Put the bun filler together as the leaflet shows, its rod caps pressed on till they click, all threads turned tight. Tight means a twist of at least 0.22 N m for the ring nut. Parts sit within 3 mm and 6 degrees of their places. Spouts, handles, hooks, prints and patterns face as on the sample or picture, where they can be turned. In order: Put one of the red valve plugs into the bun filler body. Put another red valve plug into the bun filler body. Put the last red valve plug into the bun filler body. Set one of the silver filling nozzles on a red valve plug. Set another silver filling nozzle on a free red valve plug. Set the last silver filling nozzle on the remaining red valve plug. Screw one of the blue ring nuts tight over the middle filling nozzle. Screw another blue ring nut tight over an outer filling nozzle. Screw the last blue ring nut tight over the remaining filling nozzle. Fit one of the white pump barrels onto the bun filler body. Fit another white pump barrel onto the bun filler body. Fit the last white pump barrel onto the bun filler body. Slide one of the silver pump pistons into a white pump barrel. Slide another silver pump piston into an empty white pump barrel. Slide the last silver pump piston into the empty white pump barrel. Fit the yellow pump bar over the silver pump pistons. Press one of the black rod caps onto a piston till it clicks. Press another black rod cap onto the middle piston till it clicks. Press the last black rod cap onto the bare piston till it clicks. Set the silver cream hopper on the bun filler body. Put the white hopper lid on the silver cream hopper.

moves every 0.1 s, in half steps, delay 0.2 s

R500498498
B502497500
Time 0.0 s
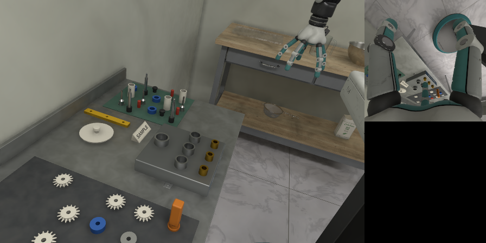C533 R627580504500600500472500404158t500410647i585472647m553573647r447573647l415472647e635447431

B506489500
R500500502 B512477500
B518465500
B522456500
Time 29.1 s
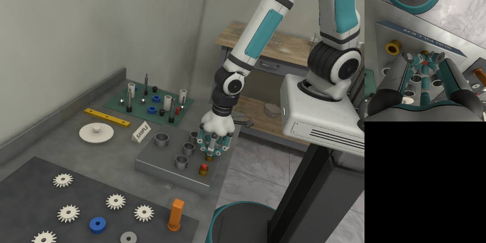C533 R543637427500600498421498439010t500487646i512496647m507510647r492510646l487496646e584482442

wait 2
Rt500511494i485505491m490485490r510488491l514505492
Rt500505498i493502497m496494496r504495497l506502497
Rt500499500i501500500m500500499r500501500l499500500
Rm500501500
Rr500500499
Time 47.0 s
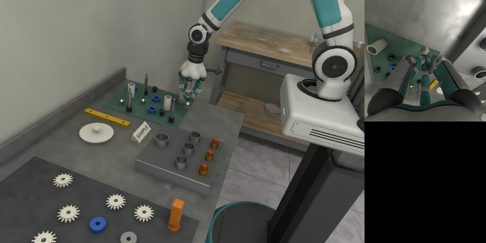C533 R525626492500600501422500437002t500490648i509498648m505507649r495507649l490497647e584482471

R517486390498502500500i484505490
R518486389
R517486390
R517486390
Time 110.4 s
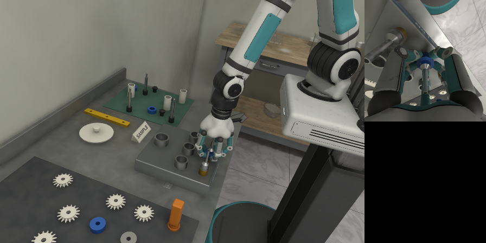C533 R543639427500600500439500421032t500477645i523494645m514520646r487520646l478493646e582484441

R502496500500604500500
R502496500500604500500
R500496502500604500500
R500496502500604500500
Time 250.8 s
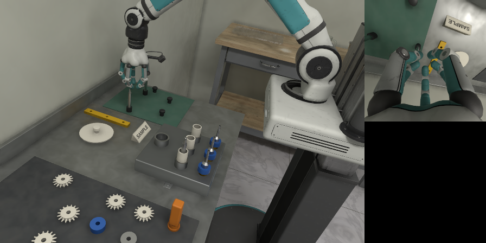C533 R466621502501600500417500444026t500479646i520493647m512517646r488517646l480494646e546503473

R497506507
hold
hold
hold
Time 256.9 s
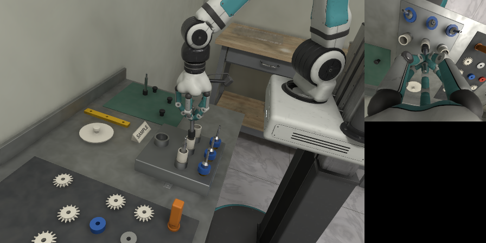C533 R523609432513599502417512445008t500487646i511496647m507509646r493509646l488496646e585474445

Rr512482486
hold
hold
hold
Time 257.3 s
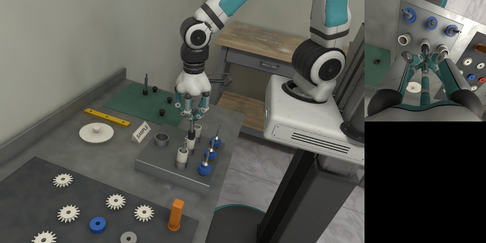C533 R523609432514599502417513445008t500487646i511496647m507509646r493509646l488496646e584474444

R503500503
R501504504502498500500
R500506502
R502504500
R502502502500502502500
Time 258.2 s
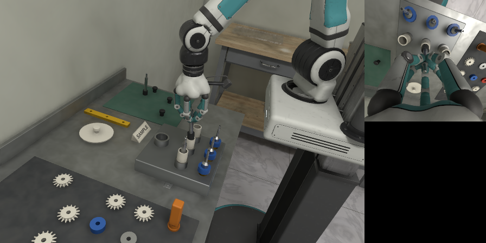C533 R522610432513599503415513448008t500487646i511496647m507509646r493509646l488496646e583475444

R509504502500524510500
R513504503501522512500t500515490i477506484m489484487l522505485
R513506503501518512500
R513508503498514511500
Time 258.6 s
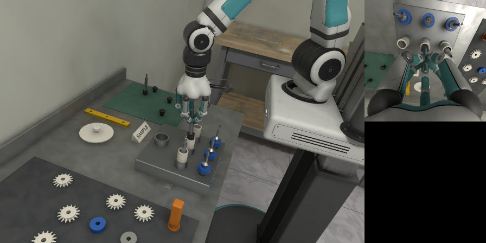C533 R524611433507600502406507465008t500487646i511496646m507509646r493509646l488496646e586474445

R511510504498512509500
R509512502499506506500
R506514501501502504500
R504514501
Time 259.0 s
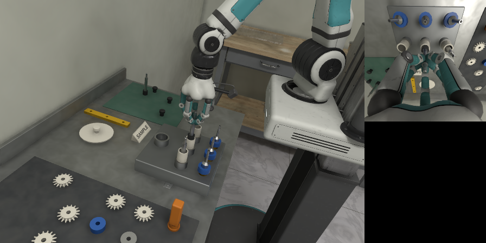C533 R525613433501600501404501472008t500487645i511496646m507509646r493509646l488496646e589473445

R503516503
R503516503
R503514503
R502514502
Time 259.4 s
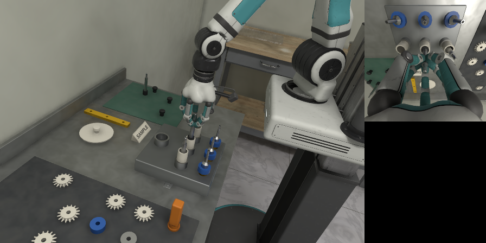C533 R525615433500600501404501472008t500487645i511496646m507509646r493509646l488496646e588473445

R502516502
R502516502
R503514503
R503514503
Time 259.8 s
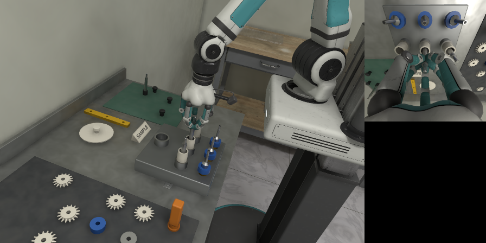C533 R525617433500600501404501472008t500487645i511496646m507509646r493509646l488496646e585474444

R503516503
R502516502
R502516502
R502514502
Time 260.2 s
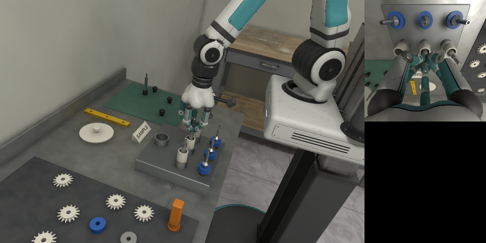C533 R525620433500600501404501472008t500487645i511496646m507509646r493509646l488496646e583474444

R503514503
R503514503r511482486l523504485
R502516502
R502516502
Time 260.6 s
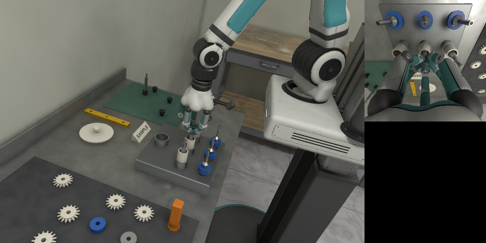C533 R525622433500600501404501472008t500487645i511496646m507509646r493509646l488496646e581475444

R502516502
R503514503
R502514502
R502516502
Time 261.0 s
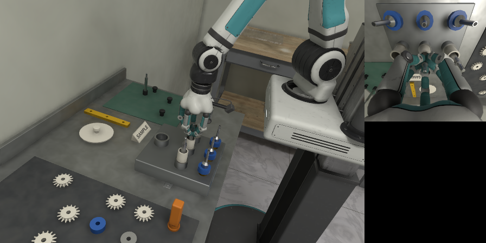C533 R525624433500600501404501472008t500487646i511496646m507509645r493509646l488495646e579476443

R502514502
R502498502500500500500
hold
hold
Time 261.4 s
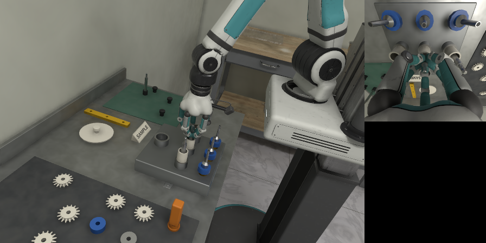C533 R525625433500600501404501472008t500487646i511496646m507509645r493509646l488495646e578476443

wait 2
Rm490484488r511483487
Rt499514492i479506487m491486490r510484489l521504487
R503500503t500507497i490503495m496493496r505493496l510502495
R503500503500498500500t500499500i499500500m500500499r500500499l501500500
R502502502i500500499m500500499r500500499l499500500
Rt500499499i500500499m500500499r500500499
Ri500500499m500500499r500500499l500500499
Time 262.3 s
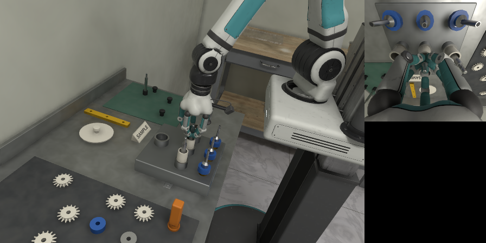C533 R525625433501600501404501471011t500485646i512495647m508510646r492510646l487495647e578476443

Rt500498500i502499500m501501500r499501500l499499499
Rt500494500i506498499m504506500r496506500l494498499
Rt500493500i509497499m505507501r495507500l493498499
R502498502t500496500i506499500m504505501r496505500l494499500
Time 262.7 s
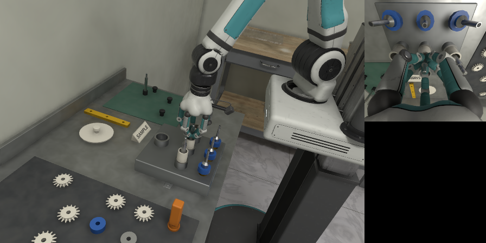C533 R525625433501600501404501471015t500483646i514495646m509512645r491512646l485494646e578477443

Rt500499501r499503501l497500501
R502484502l500500501
R502464502
R499442513
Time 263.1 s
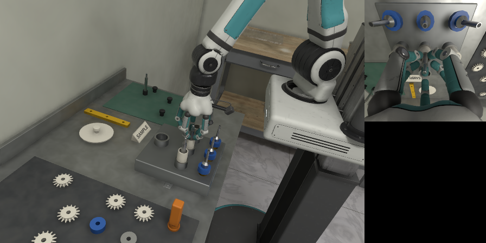C533 R525623433501600501404501471026t500479647i521493646m512516646r488517647l480493647e579476443

R492428528
R478446556
R465480584
R459502599500502500500
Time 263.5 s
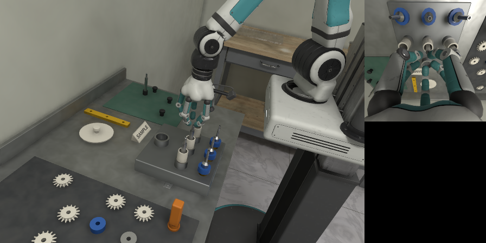C533 R523612439500600501404500471026t500479647i521493646m512516646r488517647l480493647e589473447

R457508602
R458510604
R460510603
R459508601
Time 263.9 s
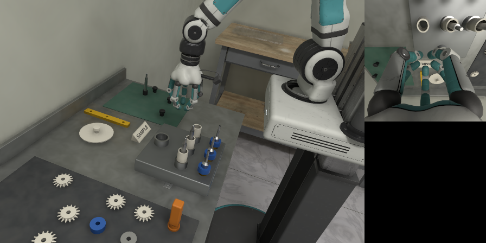C533 R512613463501600500404501472026t500479647i521494646m512516646r488517647l480493647e581475453

R459508601500502502500
R459510601
R459510601
R459508601
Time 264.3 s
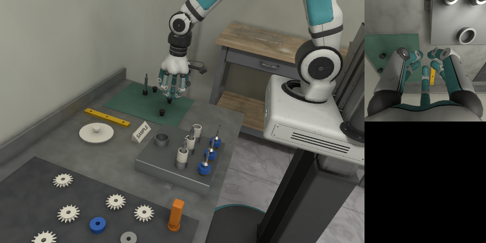C533 R504615482500600500404500473026t500479647i521494646m512516646r488517647l480493647e572480461

R459508601
R459508601500502500500
R459508601
R459508601
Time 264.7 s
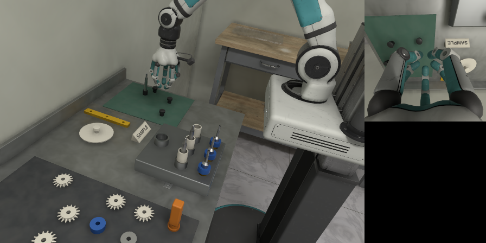C533 R494618507501600499403500474026t500479647i521494646m512516646r488517647l480493647e564487472

R461508599
R461508599502502502500
R459508599
R460506597
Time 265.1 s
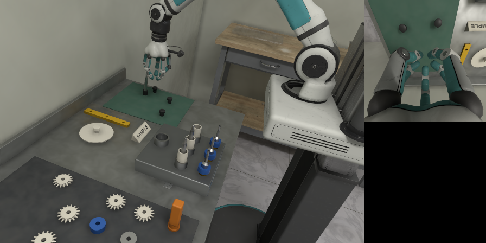C533 R485620528500600500403500475026t500479647i521494646m512516646r488517647l480493647e556497483

R463506590
R474510567
R484516540
R494512518
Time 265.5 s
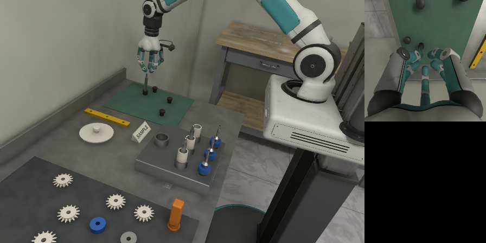C533 R478622544501600500403500475026t500479647i521494646m512516646r488517647l480493647e551510493

hold
hold
hold
hold
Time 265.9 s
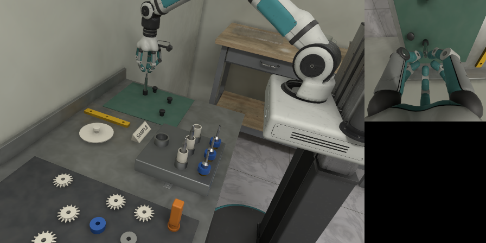C533 R477623547500600500403500475026t500479647i521494646m512516646r488517647l480493647e550512494

hold
R502498498
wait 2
R502516500
R502534500
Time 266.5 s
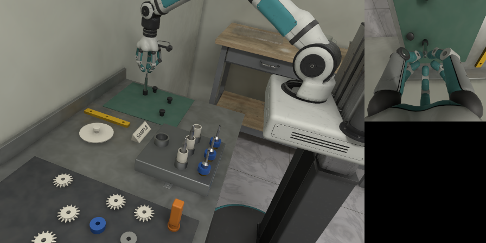C533 R477623547500600500403500475026t500479647i521494646m512516646r488517647l480493647e550512494

R502546500
R502548500
R502538500
R502526500
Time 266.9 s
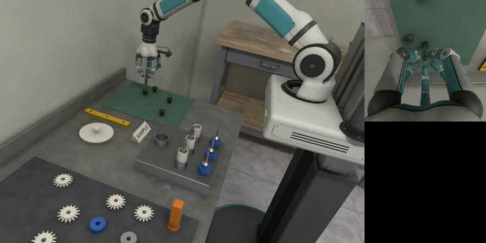C533 R477634547500600500403500475026t500479647i521494646m512516646r488517647l480493647e548517495

R502512500
hold
hold
Rt500502500i499500500m499500500r501498500l502501500
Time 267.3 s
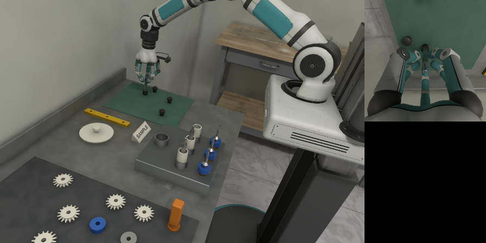C533 R477636547500600500403500475026t500479647i521494646m512516646r488517647l480493647e547519496

Rt500505500i496501500m497497500r503495500l505502500
Rt500505500
Rt500505500i496501500m498497500r503495500l505502500
Rt500505500i495501500m498496500r503495499l505502499
Rt500505500i495502500m498496500r504495499l505502499
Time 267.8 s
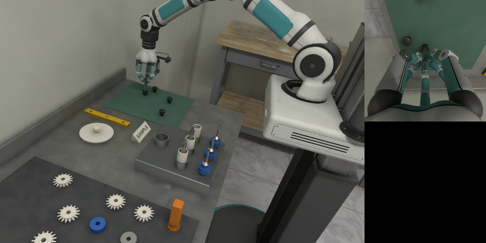C533 R477636547500600500403500475016t500485647i517495647m510514646r491512647l485495647e547519496

Rt500505500i495502500m497496500r504495500l505502500
Rt500500499i495502500m499500500r500499500l505501500
Rt500506496i492503495m495494495r505492494l508502495
Rt500513492i484505489m490486490r510485488l515505489
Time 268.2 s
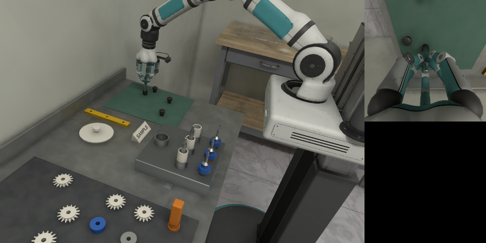C533 R477636547500600500403500475012t500487647i513496648m509512647r492511648l488496648e547519496

Rt500517490i478507484m487481485r514480483l521507483
Ri479507485r514481484
Rl520507485
Rr513482485l519506486
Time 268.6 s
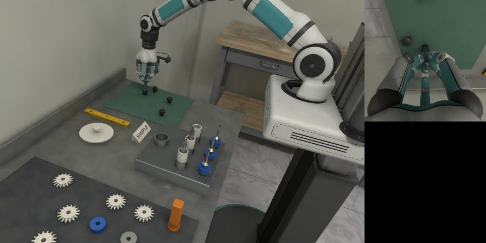C533 R477636547500600500403500475008t500489646i512496646m508511646r493509646l490497646e547519496

hold
R502494498
R503478495
R508464488
R522462462
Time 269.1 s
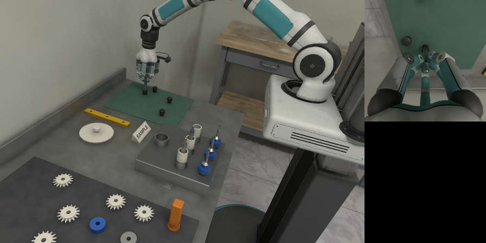C533 R477634546500600500403500475008t500489646i512496646m508511646r493509646l490497646e547518495

R539466434500500498500
R547470416499500496500
R549472409
R551474409499500496500
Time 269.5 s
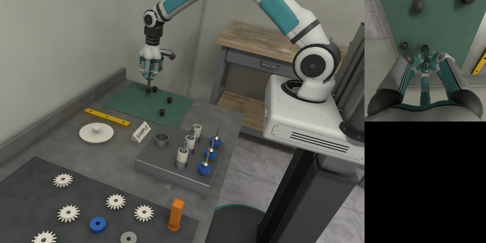C533 R483628534501600500403501475008t500489646i512496646m508511646r493509646l490497646e552505488

R551474409499500494500
R550474411499502494500
R550474411499502496500
R551474409499500494500
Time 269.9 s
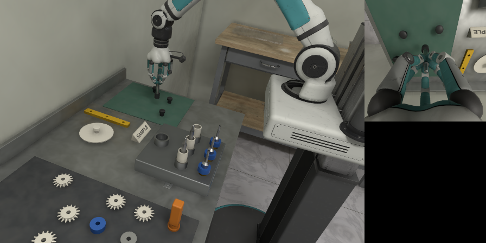C533 R495622512504600500403504475008t500489646i512496646m508511646r493509646l490497646e559492478

R551474409499500494500
R550474411499500494500
R550472411499500494500
R550474411
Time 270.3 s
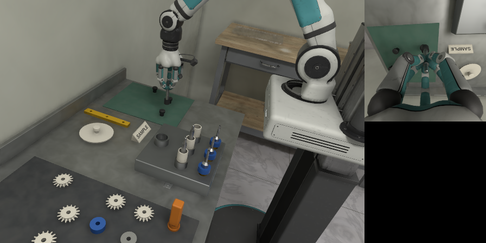C533 R506617492508600500403508475008t500489646i512496646m508511646r493509646l490497646e568483467

R550474411499500496500
R550474411499500494500
R550474411
R552474411497502497500
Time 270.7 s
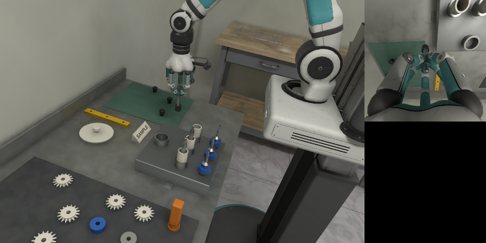C533 R515612475511599501404510475008t500489646i512496646m508511646r493509646l490497646e578477458

R550474413497502497500
R544476422497500497500
R537482436499500496500
R524500462i479507485m489482486r514482485l519507487
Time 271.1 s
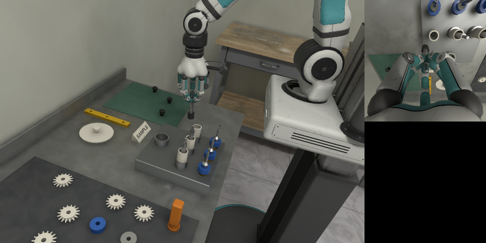C533 R527606455513599500404512476008t500489646i512496646m508511646r493509646l490497646e589473451

R511514483498500498500
R503512497
hold
hold
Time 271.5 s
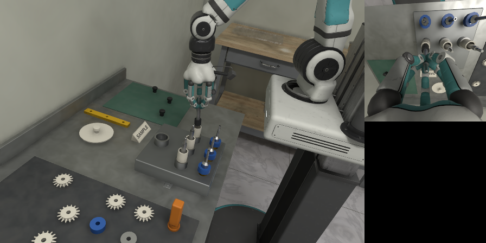C533 R529608451514599500404514476008t500489646i512496646m508511646r493509646l490497646e590472450

hold
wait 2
R501500504
Rt500514491l519507486
hold
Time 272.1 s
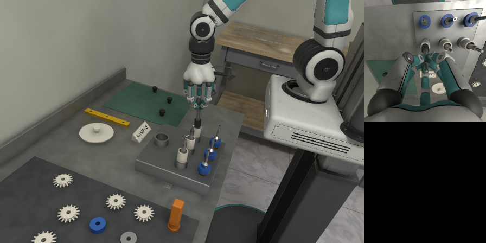C533 R529608451514599499404513476008t500489646i512496646m508511646r493509646l490497646e590472450

hold
hold
R505502503498500500500
R505506505496500499500
R503506505
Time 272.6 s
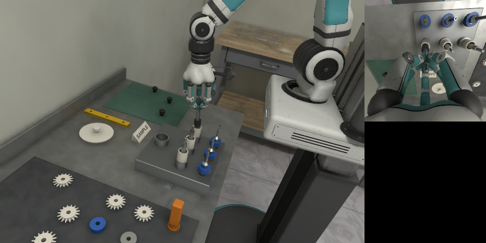C533 R529609451514599499404513476008t500489646i512496646m508511646r493509646l490497646e590472450

R501504504
R500502502500504500500
R500502500502508502500
R502502502502516502500
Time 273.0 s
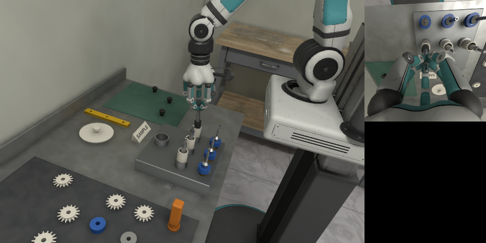C533 R529610451515599497404514477008t500489646i512496646m508511646r493509646l490497646e588473450

R506502501503522503500
R509502502504524507500
R513504501502522510500
R513506501501520512500
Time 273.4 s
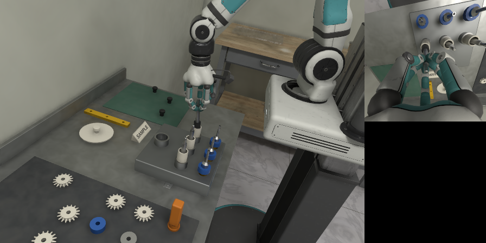C533 R529611451511599498401511491008t500489646i512496646m508511646r493509646l490497646e590472450

R513508501501516512500
R513508501502514510500t500514492i479508484r513481484
R510508500502508508500
R508512500499504506500
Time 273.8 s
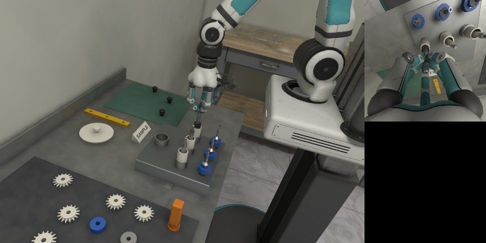C533 R531612451503600498400503504008t500489646i512496646m508510646r494509646l490497646e595471450

R504514501
R502514502
R502514502
R502516502
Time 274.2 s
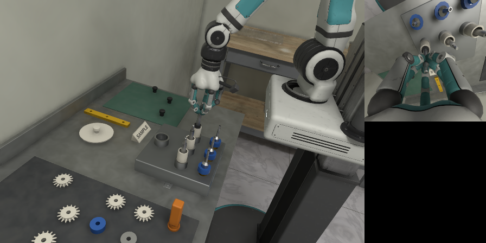C533 R532614451500600498400500506008t500489646i512496646m508510646r493509646l490497646e595471450

R502516502
R502514502
R502514502
R502514502
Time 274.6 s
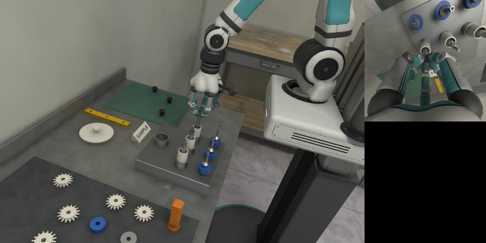C533 R532617451500600498400500506008t500489646i512496646m508510646r493509646l490497646e592472450

R502514502
R502514502
R502514502
R502514502
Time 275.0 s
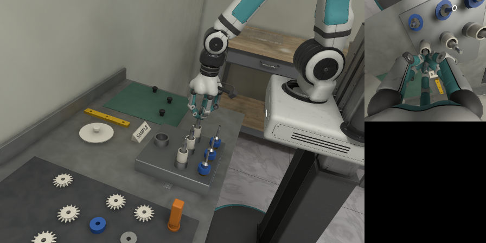C533 R532619451500600498400500506008t500489646i512496646m508510646r493509646l490497646e590472450

R502516502l519506487
R502516502
R502514502
R502514502
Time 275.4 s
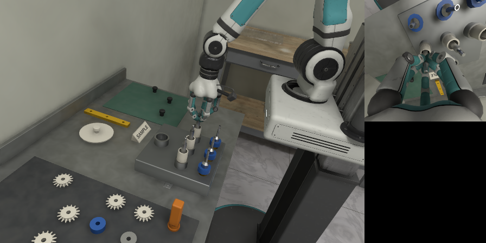C533 R532621451500600498400500506008t500489646i512496646m508510646r493509646l490497646e587473450

R502514502500498500500
R502514502
R502514500
R502514500
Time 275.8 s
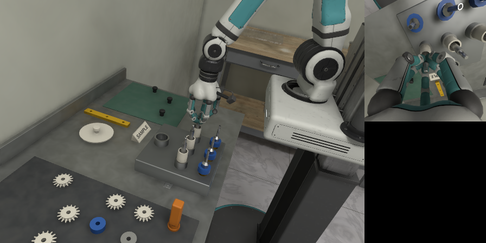C533 R532624451500600498400500506008t500489646i512496646m508510646r493509646l490497646e585474450

R502514502
R502514502
R502512502
hold
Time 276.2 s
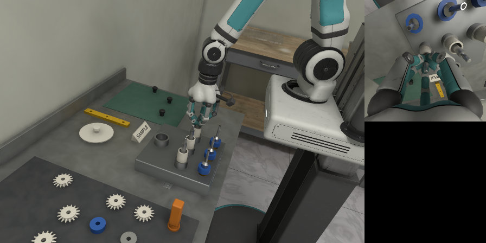C533 R532625451500600498400500506008t500489646i512496646m508510645r493509646l490497646e583474451

hold
R502504502
R502502502t500510494i484507489m492486490r510486489l515505490
R502500502t500504498i494502497m497495497r504495497l505502497
Rt500499500i500500499m499500500r499500500l499500500
Ri501500500m500501500
Rt500499500r500500499
Rm501500499r500500499l500500499
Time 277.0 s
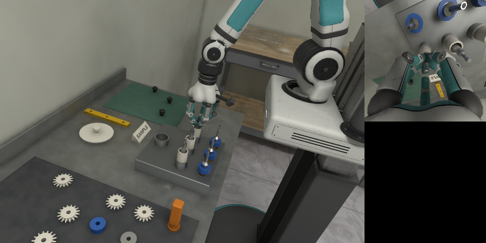C533 R532625451500600498400500506012t500487647i514495646m509512646r492511647l488496646e583474451

Rt500497499i502499499m502502499r499502499l498499499
R502500502t500492500i507498500m505505500r496506500l492497500
Ri508498500m505506500r495507500l491497500
Ri505499501m503504501r496505501l494498501
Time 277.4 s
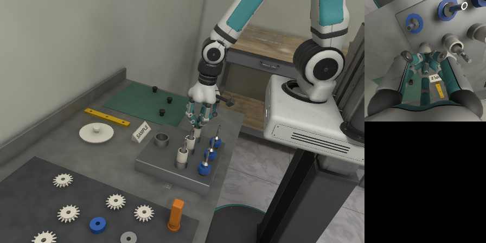C533 R532625451500600498400500505017t500483646i516495646m510514645r491513646l486495645e583475451

R502496502t500499500i501500501m500501501r498502501
R502480502
R502464502
R502458502502500502500
